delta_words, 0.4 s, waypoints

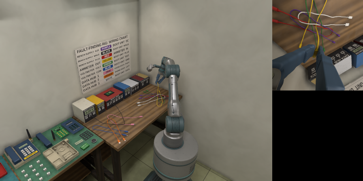R 201 932 1735, -31 95 2, -95 -30 -10, 10. Base. Camera 1087, -1 51 86, 100 1 0

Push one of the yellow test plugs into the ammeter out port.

R right 7 up 130 near 48 tipaway 17 ccw 1 close 2 B500500500
